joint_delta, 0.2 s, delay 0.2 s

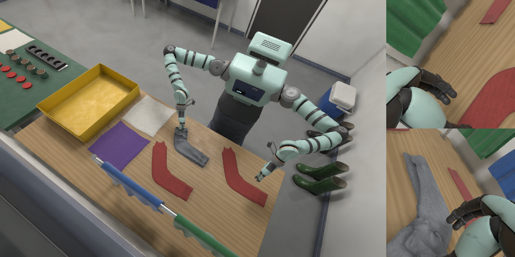R joints 53 96 -54 130 66 -39 53, 474 -267 872, 13 6 -99, 88 46 14, 54, tips 12 6 105, 18 73 105, 3 72 105. L joints 86 81 -67 111 92 -68 61, 565 245 952, 0 0 -100, -97 26 0, 40, tips 13 -13 104, 18 -66 106, 3 -66 106. Torso joints 175. Base. Camera 1013 -14 1832, -50 -16 -85, -46 88 10

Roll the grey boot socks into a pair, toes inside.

R374502546508253603626502t500499500i500501500 L500499500499500500500500t500501500i500501500m500500500 B500500500
